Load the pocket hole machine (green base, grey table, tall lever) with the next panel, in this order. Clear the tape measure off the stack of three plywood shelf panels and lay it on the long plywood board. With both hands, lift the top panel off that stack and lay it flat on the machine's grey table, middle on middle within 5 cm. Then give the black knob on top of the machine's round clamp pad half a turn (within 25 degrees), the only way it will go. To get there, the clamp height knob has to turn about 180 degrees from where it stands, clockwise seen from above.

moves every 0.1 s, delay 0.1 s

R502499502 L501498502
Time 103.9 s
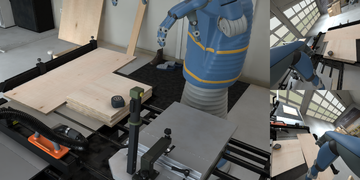C530 R491594693500600500401500485153t526483696i537667699m507668700r478668694e558525805 L552612576500600500599500515154t526517696i537333698m507332700r478331694e605513674

R501501502 L501501502
R501508502e496511497 L501508502e495510497
R501517502e496520497 L502517501e496519497
R501526502e496528497 L502526501e496527497
R501530501e495530498 L501529501e495528497
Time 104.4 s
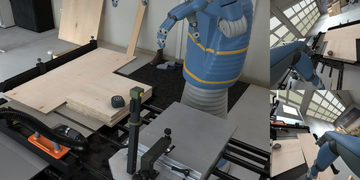C530 R491598693500600500401500485153t526483696i537667699m507668700r478668694e558530805 L552616576500600500599500515154t526517696i537333698m507332700r478331694e605518674

R501527501e495529498 L501527502e495527497
R502524501e496527498 L501523502e495526498
R502517502e498526497 L501517502e497525500
R502510502e498519497 L502509502e497519500
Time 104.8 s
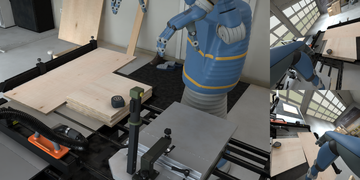C530 R491609693500600500401500485153t526483696i537667699m507668700r478668694e557539805 L552626576500600500599500515154t526517696i537333698m507332700r478331694e605527674

hold
L501498501
hold
hold
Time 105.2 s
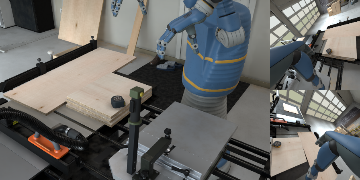C530 R491610693500600500401500485153t526483696i537667699m507668700r478668694e558541805 L552628576500600500599500515154t526517696i537333698m507332700r478331694e605530674

hold
R496499500497501500500 L499500503500501500500t500497501i500503501m500503500r500503500
R491500498493502500500 L497501504500502500500t500489502i500511501m500512500r500512500
R481502495488504499500 L493504505500503500500t500489501i500511501m500512500r500512500
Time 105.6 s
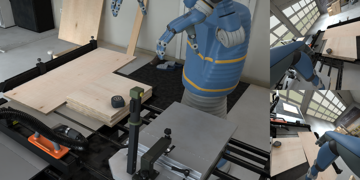C530 R490611692500600499401500486153t526483696i537667699m507668700r478668694e557542805 L552628576500600500599500514154t527516697i537335699m507334699r478333694e605530674

R474504492483505499500 L490506505500504500500t500489501i500512500m500512500r500512500
R469505490480507498500 L486509506500506500500t500489500i500510500m500511500r500511500
R468506489479507498500 L483511507500507500500t500495501i500503500m500502500r500506500
R468505490478508499500 L481513508500509501500t500499500i500501500m500502500
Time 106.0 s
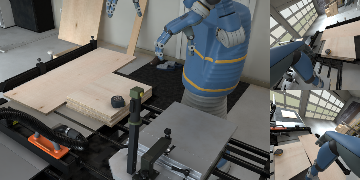C530 R480612688502598479400500492153t526483696i537667698m507668700r478668694e551547810 L547631578501600500600499509124t527500698i537351700m507350699r478350694e603530671

R469505490478507499500 L479514509499509501500t500499500i500501500m500501500r500501500
R470505493477508498500 L478514509500510501500t500488501i500507501m500506500
R470505495477507497500 L478515510500510501500t500498499i500502500m500503500
R470505498478508497500 L477516510500510501500t499500500m500501500r500501500
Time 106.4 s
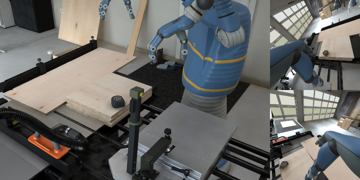C530 R469614682502589454400502501153t526483696i537667698m507668700r478668694e545554817 L539637580501600500600499497115t527494699i537354700m507353700r478352694e599531667

R470505499478507497500 L477515510500509501500t500494500i500505500m500503500
R472505500478507496500 L476515510500509501500t500501500i500499500m500499500
R473505502478507495500 L477515510500510501500t500502499i500499500m500499500
R474505504478507495500 L477515509500510502500
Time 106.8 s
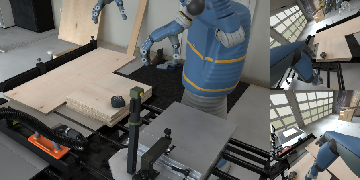C530 R457616680501574433401508508153t526483696i537667698m507668700r478668694e540562823 L530643583502600500599498485113t527493699i537355700m507354700r478352694e594532662

R475506507478507494500 L477515509500510502500e486506481
R476508509478507494500 L478516509500509502500e485507481
R477508511478507493500 L477515510500510501500e483508483
R478509513479506493500 L477515510500510501500
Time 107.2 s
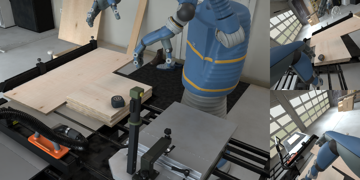C530 R448617681500554416403519512153t526483696i537667698m507668700r478668694e536571830 L522649586501600500596499472118t526497698i537354700m507353699r478352694e590534656

R478509515479506492500 L476515509500510501500
R480511518479505492500 L477516509500509501500
R482513520479505492500 L477516509500509502500
R484514522479505491500 L477515510500509502500
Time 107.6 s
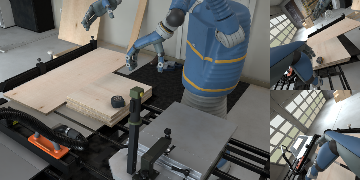C530 R439620685499531405406531512153t526483696i537667698m507668700r478668694e532582838 L513656589502600500592499460118t526497698i537354700m507353699r478352694e584538652

R486515523479504491500 L477515510500510502500
R488517525479503490500 L477515509500510501500
R490519528480503490500 L477516509500510501500
R492521530480502489500 L477516509500509501500
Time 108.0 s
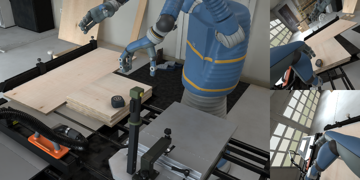C530 R433625694496503400411546505153t526483696i537667698m507668700r478668694e530599848 L503663593501600500585499447118t526497698i537354700m507353699r478352694e577542647

R495522531480501489500 L477515509500509501500
R498524532479500488500 L477515509500509502500
R501526533480500488500 L477515508500510502500
R504529535481499487500 L477516508500510502500
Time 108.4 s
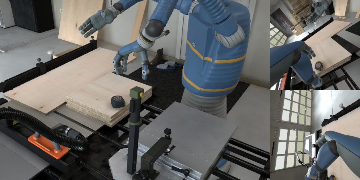C530 R431632706494479402419558493153t526483696i537667698m507668700r478668694e532616857 L494669596501600500578499437118t526497698i537354700m507353699r478352694e571548643

R507531536482499487500 L477516508500510501500
R511532536482498487500 L478517508500509501500
R515534537483497486500 L478518508500508501500
R519535537484495486500 L479519507500508502500
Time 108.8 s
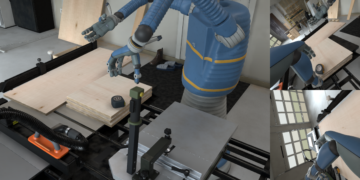C530 R432641718491461408428567479153t526483696i537667698m507668700r478669694e536620864 L486674598501600500570499429118t526497698i537354700m507353699r478352694e564555640

R521536538485494485500 L480520507500508502500e480525485
R525537538486493485500 L483522506500507501500
R528538538487493484500 L485524505500506501500
R532538537488492484500 L488526504500505501500
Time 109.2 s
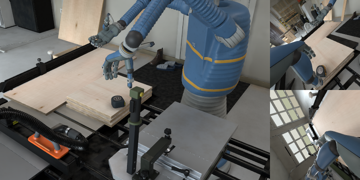C530 R439654733487446417444573461153t526483696i537667698m507668700r478669694e541623870 L478682601501600500563499422118t526497698i537354700m507353699r478352694e558562636

R535538537489491484500 L491527503500504502500
R538538536489490484500 L494526502500503502500
R540538535490490484500 L496523501
R541536533491490485500 L499520500500501501500
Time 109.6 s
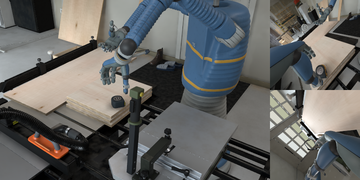C530 R451667747482437424465576445153t526483696i537667698m507668700r478669694e547626876 L475692602501600500558499419118t526497698i537354700m507353699r478352694e553568634

R540534530492490486500 L500517500
R533527524494491489500 L501513499
R525520517495493492500 L501509499
R513509509
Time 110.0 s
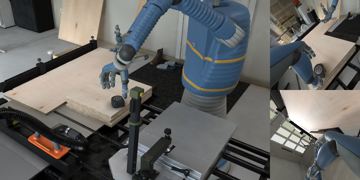C530 R464679758477434429486575435153t526483696i537667698m507668700r478669694e551628880 L474698602501600500558500419118t526497698i537354700m507353699r478352694e551571632

hold
R501498499
R501498498501499501500
hold
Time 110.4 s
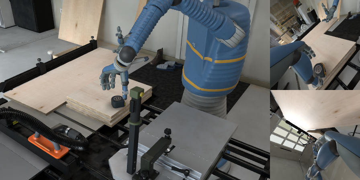C530 R466681760478433429489574434153t526483696i537667698m507668700r478669694e551629880 L474699602500600500558500419118t526497698i537354700m507353699r478352694e551572632

hold
hold
hold
R502498498
R503497498 L503498498
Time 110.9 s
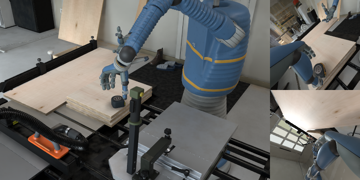C530 R466681760478433429489574434153t526483696i537667698m507668700r478669694e551629880 L474699602500600500558500419118t526497698i537354700m507353699r478352694e551572632

hold
R502497499
hold
R501498499
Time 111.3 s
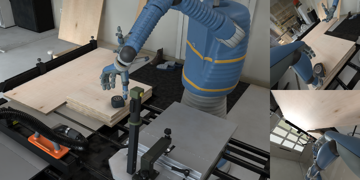C530 R466681759478433429489574434153t526483696i537667698m507668700r478669694e552629880 L474699602500600500558500419118t526497698i537354700m507353699r478352694e552571632

hold
L502501499500501500500t500494500i500503499m500505500r500505500
L502509499500505500500
L501519499500509500500t500494500i500504500m500505500r500505500
L501529498500513500500t500494500i500506500m500505500r500505500
L500533498500515501500t500495500i500506500m500505500r500505500e483537481
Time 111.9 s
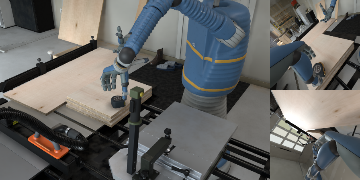C530 R467681759478433429489574434153t526483696i537667698m507668700r478669694e551629880 L475703602500600500552500415108t526491698i537357700m507358700r478358694e549577630

L501531498500514501500t500495500i500505500m500505500r500505500e485536481
L501525498500511501500t500495500i500506500m500505500r500505500
L501513499t500495500i500506500m500505500r500505500
Lt500495500i500505500m500505500r500505500
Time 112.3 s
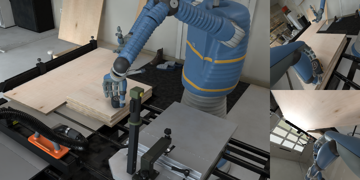C530 R466681759478433429489574434153t526483696i537667698m507668700r478669694e552629880 L474715602500600500536500407092t527484698i537367699m507365700r478365694e545585625

Lt500496500i500505500m500505500r500505500
Lt500496500i500505500m500505500r500505500
L502499499t500496500i500505500m500505500r500505500
Rt502501500i500502499 Lt500496500i500505500m500505500r500505500
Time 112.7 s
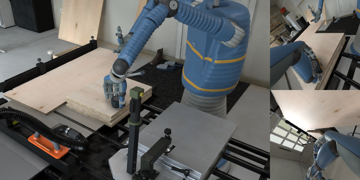C530 R466681759478433429489574434153t526483696i537667698m507668700r478669694e552629880 L474715602500600500537500407081t527479698i537372699m507371700r478371694e545585625

Rt538524504i502515494m500508499r500502499 Lt500496500i500505500m500505500r500505500
Rt583570490i504531485m500527495r498516495 Lt500496500i500505500m500505500r500505500
Rt592615460i508552466m500548485r496534486 Lt500496500i500505500m500505500r500505500
Rt547638431i508547463m501561470r494544477 Lt500501500i500505500m500505500r500505500
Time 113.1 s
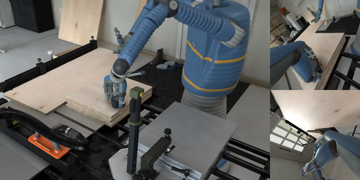C530 R466681759478433429489574434137t590525696i540689689m507687697r477679691e552629880 L474715601500600500537500407073t526476698i537378700m507377700r478376694e545585625

Rt486617431i505526476m501540477r494543470 Lt500499500i501500500m499500500r500505500
Rt465571456i502508491m501520484r495527477 Lt500497500i500501500
Rt475527484i501504494m500511489r497514486 Lt500495500i500499500m500499500
Rt488507497r499505494 Lt500495500i500501500m500501500r500502500
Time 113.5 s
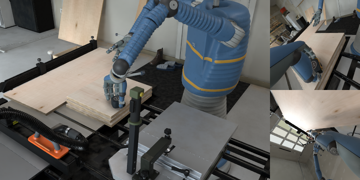C530 R466681759478433429489574434043t598664618i546725658m508739668r469729658e552629880 L474715601500600500537500407072t526476698i537378700m507377700r478382694e545585625

Lt500491499i500504499m500503499
Rt497501500m500501499 Lt501482498i500510499m500506499
Rt499501500 Lt502474496i500514498m500508498
hold
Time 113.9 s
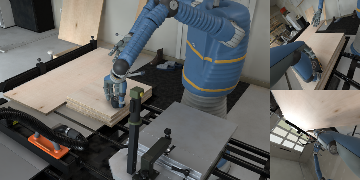C530 R466681759478433429489574434046t593665619i547728654m508745663r469731655e552629880 L474715601500600500537500407069t526474698i537379700m507378700r479383694e545585625

Lt502474496i499515498m501509498r499502500
Rt500500499 Li499516498
Rt501500500
Rt499500500
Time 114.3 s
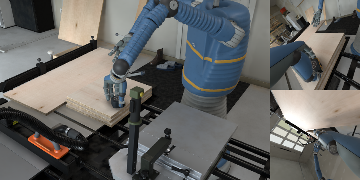C530 R466681759478433429489574434045t593665618i547728654m508745663r469731655e552629880 L474715602500600500537500407068t527473698i537379700m507379700r478385694e545585625

L501497499
L501489499
L500478502
L495464512500498500500
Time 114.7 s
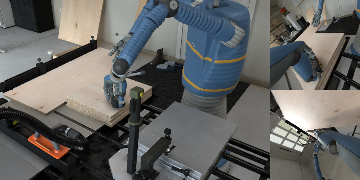C530 R466681759478433429489574434045t592665618i547728654m508745663r469731655e552629880 L474712602500600500537500407068t527473698i537379700m507379700r478385694e546584626

L489458525500495500500
L480467541500492500500
L474481552500491500500
L470494558500490500500e493503537
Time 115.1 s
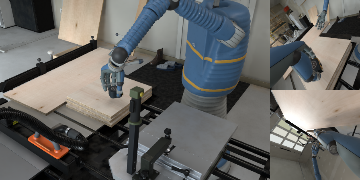C530 R467681759478433429489574434045t592665618i547728654m508745663r469731655e552629880 L468701614500600500545500410068t527473698i537379700m507379700r478385694e548577636

L469498559500489500500e493505537
L471499559500489501500e494506537
L472498559501489501500e495508538
L472498559501489502500e496508535
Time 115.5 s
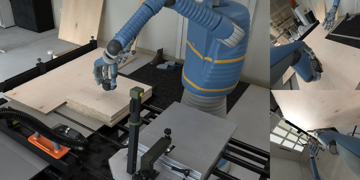C530 R466681759478433429489574434045t592665618i547728654m508745663r469731655e551629880 L457702635501600500556499417068t527473698i537379700m507379700r478385694e547577651

L470498559501489502500e498505523
L470498559500489502500e499502513
L470498559500489502500e498503508
L470497559500489502500e498504505
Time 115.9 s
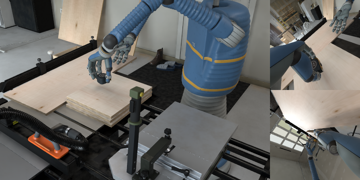C530 R466681759478433429489574434045t592665618i547728654m508745663r469731655e552628880 L444703659502600499569498427068t527473698i537379700m507379700r478385694e547576660

L470496559501489502500e496508504
L470496559501489503500e494512508
L470496559501489503500e492517512
L470497560501489503500e491521515
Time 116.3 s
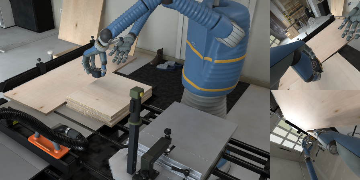C530 R466681759478433429489574434045t592665618i547728654m508745663r469731655e552628880 L434703678503600499577497436068t527473698i537379700m507379700r478385694e547578664

L469497559501489503500e489526517
L469497559501489503500e489531522
L470500557501489504500e488536525
L474510552501490504500e487543528
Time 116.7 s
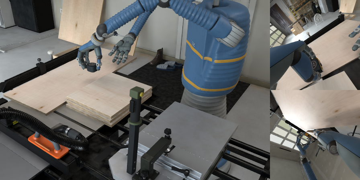C530 R466681759478433429489574434045t592665618i547728654m508745663r469731655e552628880 L423703699503600499585497448068t527473698i537379700m507379700r478385694e544586673

L478522544501492504500e485549522
L486535528501495503500e485549511
L494541513
L499537501
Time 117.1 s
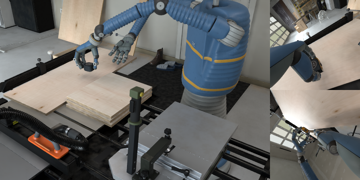C530 R466681759478433429489574434045t592665618i547728654m508745663r469731655e551628880 L417716712502600499589497455068t527473698i537379700m507379700r478385694e541600680

L501526498
L501516497
L502511498
L502506498
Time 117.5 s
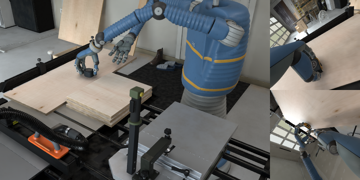C530 R466681759478433429489574434045t592665618i547728654m508745663r469731655e552628880 L416723711501600500589499455068t527473698i537379700m507379700r478385694e539604679

hold
hold
Lt502476496i500515497m500508498
R501498498 L502500498t501489499i500507499m500504499
R501499497 Lt500501500i499500500m500499500
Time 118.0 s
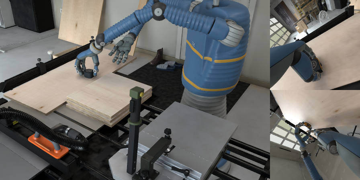C530 R466681759478433429489574434045t592665618i547728654m508745663r469731655e551628880 L416724711500600500589500455069t527473698i537379700m507379700r478385694e539605679

R502499496 Lt500502500i500498500m500498500r500498500
R502500495 Lt500502500i500497500m500497500r500496500
R502500495 Lt500503500i500496500m500496500r500495500
R502500494 L503497498t500508500i500491500m500492500r500487500
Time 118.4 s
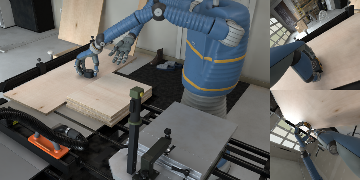C530 R467681758478433429489574434045t592665618i547728654m508745663r469731655e551629880 L416724711500600500589500455075t527476698i537376700m507375700r478382694e539605679

R502501493 L503488498t500515500i500484500m500485500r500482500
R503501492 L503477498t500515500i500484500m500484500r501480500
R503502491 L502460497501499501500r500485500e503489501
R504502491 L503449495501498502500e507478500
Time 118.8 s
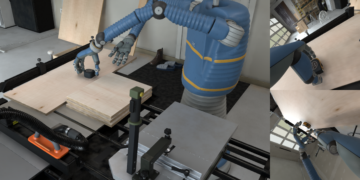C530 R467682755478433429489574434045t592665618i547728654m508745663r469731655e549630878 L416716711499600500589501455109t527493698i537358700m507358700r478358694e540600679

R504503490 L504450484502495507500
R504502489 L506461474503492511500r500499500
R503502489 L508476469504490513500
R502502489 L507487471505491512500
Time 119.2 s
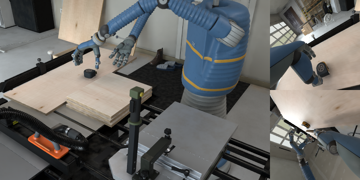C530 R468684752479433429489574434045t592665618i547728654m508745663r469731655e547631877 L417703705486599502592514463111t527494698i537357700m507357700r478357694e546582670

R502503490 L507494473504492510500
R502503491 L507497473504492509500e493506432
R503503491 L507496473504492510500e495513435
R504502490 L508495472505491511500e496519437
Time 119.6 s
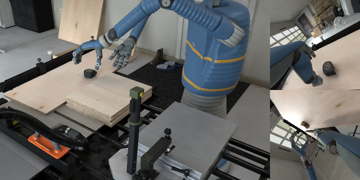C530 R468685749478433429489574434045t592665618i547728654m508745663r469731655e546632875 L418700697470595503592529474111t527494698i537357700m507357700r478357694e545579642

R504503488 L508495469505490513500e497528435
R504503487 L508495464506488514500
R503504486 L507496458506486513500
R503504486 L506498453506484509500
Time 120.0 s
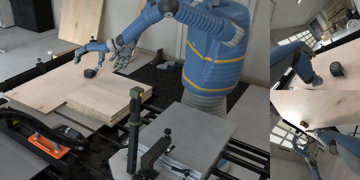C530 R469687745478433429489574434045t592665618i547728654m508745663r469731655e544634873 L419697685452588503587548490111t527494698i537357700m507357700r478357694e546587619

R503504486 L505502448505482504500e500508489
R504505487 L505505445504480499500e500497503
R503506488 L504507445503479495500e500493510
R502505488 L503507446503479492500e499494510
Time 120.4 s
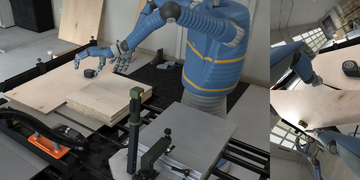C530 R469689740478433429489574434045t592665618i547728654m508745663r469731655e541636871 L421698666449586497585551514111t527494698i537357700m507357700r478357694e548588614

R502505488 L503509445502479490500
R502504489 L503508445502479491500
R501505490 L503507445502479491500
R500504491 L503507447503479492500
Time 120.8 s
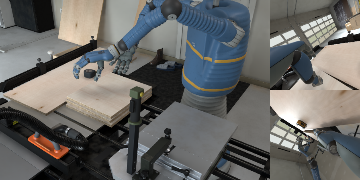C530 R469692736478433429489574434045t592665618i547728654m508745663r469731655e539638868 L422701647461592489584540538111t527494698i537357700m507357700r478357694e548585615

R500504492 L503507446503479492500
R500504493 L503508445502479492500
R500504495 L503508445502479492500e491518501
R500502495 L502507446502480493500e490522500
